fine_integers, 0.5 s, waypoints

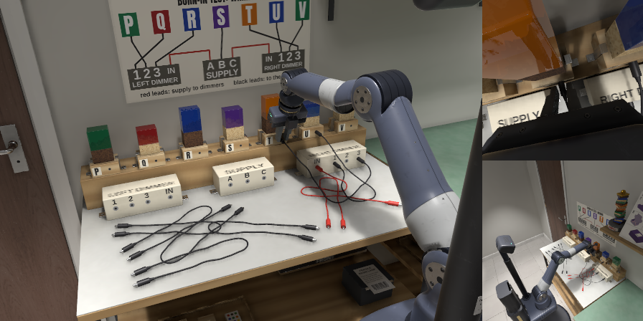R 741 50 134, 43 -1 -90, -1 -100 0, 17. Base. Camera -345 546 621, 86 -28 -43, -33 -94 -5
74125,5010,13377,30615,-167,6864,1748,0,0,0

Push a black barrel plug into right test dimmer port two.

72632,5225,15134,30526,-717,6812,2356,6,6,0
